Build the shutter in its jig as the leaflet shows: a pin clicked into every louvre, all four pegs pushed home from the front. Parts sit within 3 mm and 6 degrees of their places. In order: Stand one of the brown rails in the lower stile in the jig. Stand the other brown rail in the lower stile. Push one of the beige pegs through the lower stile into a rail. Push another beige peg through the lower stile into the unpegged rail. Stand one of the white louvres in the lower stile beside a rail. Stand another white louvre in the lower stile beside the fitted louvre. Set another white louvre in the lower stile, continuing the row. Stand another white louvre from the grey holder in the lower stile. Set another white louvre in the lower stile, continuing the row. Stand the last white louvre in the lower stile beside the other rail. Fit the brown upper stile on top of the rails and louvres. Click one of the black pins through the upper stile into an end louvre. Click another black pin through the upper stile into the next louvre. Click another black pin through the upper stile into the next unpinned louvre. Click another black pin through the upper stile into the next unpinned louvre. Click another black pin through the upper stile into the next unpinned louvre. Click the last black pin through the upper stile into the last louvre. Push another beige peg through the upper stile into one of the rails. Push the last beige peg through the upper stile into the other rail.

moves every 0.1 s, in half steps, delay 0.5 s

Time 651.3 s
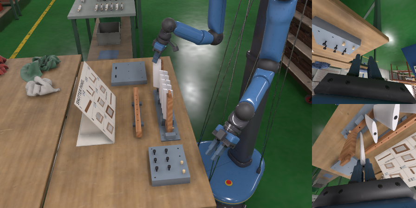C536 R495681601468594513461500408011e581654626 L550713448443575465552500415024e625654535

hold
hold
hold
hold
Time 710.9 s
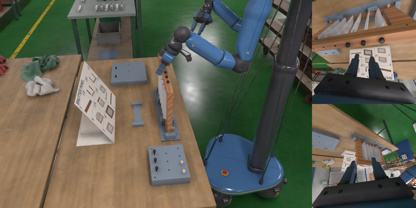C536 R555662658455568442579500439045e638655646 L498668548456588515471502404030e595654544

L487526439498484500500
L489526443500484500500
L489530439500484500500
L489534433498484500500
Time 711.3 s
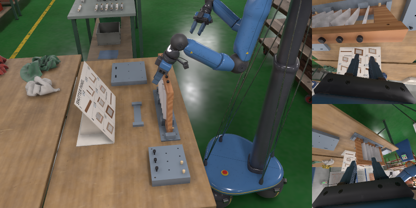C536 R555662658455568442579500439045e638655646 L493673534455589510484502401030e592654542

L493536438498484502500
L495536444498484502500
L495540446498484500500
L495542444498482500500
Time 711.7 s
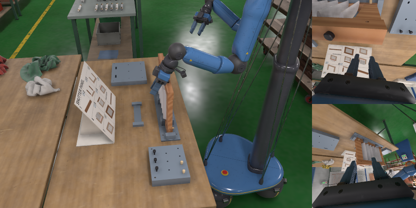C536 R555662658455568442579500439045e638655646 L490679520454589504496502400030e590653540

L499546442500482502500
L501548444500484502500
L501548448498484500500
L501548452498484502500
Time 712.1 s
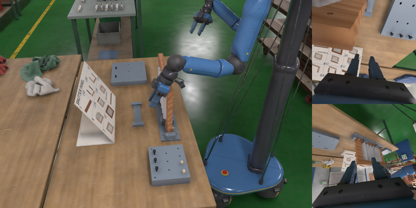C536 R555662658455568442579500439045e638655646 L488688506453588498508502400030e588653538

L503554450498482502500
L505562448498480502500
L503566446498480502500
L505566448498480502500
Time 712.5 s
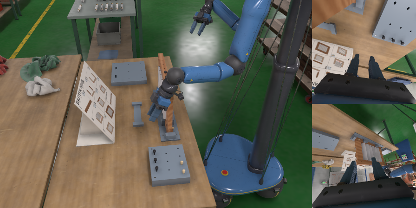C536 R555662658455568442579500439045e638655646 L488698494454588492520502402030e586652536

L504550462498486502500
L503528478498490502500
L503512490
hold
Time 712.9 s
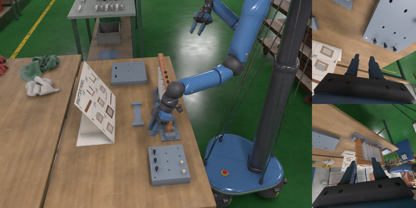C536 R555662658455568442579500439045e638655646 L488711482454588484534501406030e584652533

L500500500
hold
L500500500
hold
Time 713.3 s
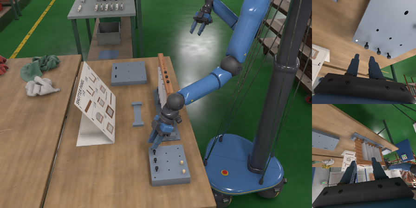C536 R554662657455568442579500439045e638655646 L489721475455587479543500410030e581650530

hold
L502506500
L502516500
L500526498
L500534498
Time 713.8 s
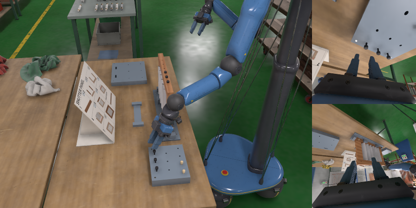C536 R555662658455568442579500439045e638655646 L489721475455587479543500410030e581650529

L502530500
L502520500
L500508500
L500502500
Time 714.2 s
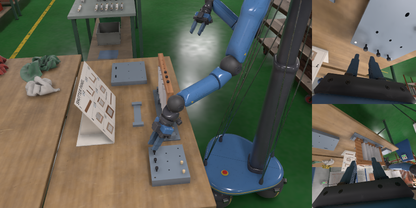C536 R555662658455568442579500439045e638655646 L489724475455587479543500410030e580650529

hold
L500500500
L500500500500500500470
hold
